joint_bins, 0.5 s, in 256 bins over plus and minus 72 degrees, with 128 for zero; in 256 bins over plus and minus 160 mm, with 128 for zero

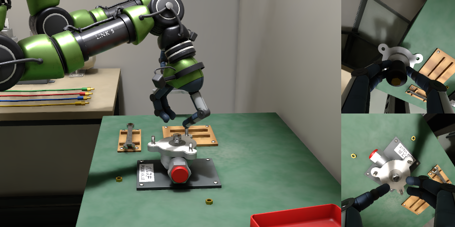R joints -24 -3 109 -28 -92 -119, 438 -95 123, -11 11 -99, -74 65 15, 30, tips 0 -24 130, 12 23 131, -12 23 131. L joints 25 1 105 41 -102 99, 458 324 127, 0 1 -100, 42 -91 0, 26, tips 0 22 145, 12 -21 146, -12 -21 146. Torso joints 728. Base. Camera 366 -1021 457, 6 95 -32, 100 -6 0

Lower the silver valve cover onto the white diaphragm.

128 128 129 128 127 127 62 128 128 128 128 128 128 128 128 128 128 128 129 128 127 129 23 128 128 128 128 128 128 128 128 128 164 128 128 128
